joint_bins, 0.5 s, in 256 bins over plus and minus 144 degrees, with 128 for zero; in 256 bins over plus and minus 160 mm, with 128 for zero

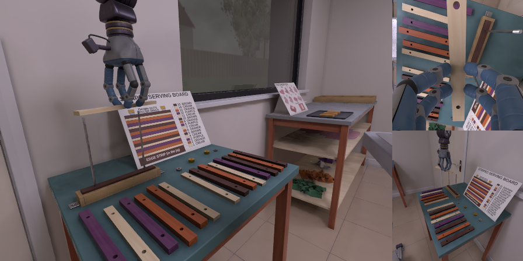R joints 1 35 95 0 50 0, 772 -11 1099, -1 0 -100, 100 -2 -1, 16, tips 18 -15 146, 18 17 146, -18 16 145, -18 -16 145. Torso joints 558. Base. Camera 385 331 1132, 48 -85 -23, -87 -49 -4

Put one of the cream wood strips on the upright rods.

126 133 119 128 131 141 2 128 128 128 128 128 128 128 128 128 128 128 128 128 128 128 128
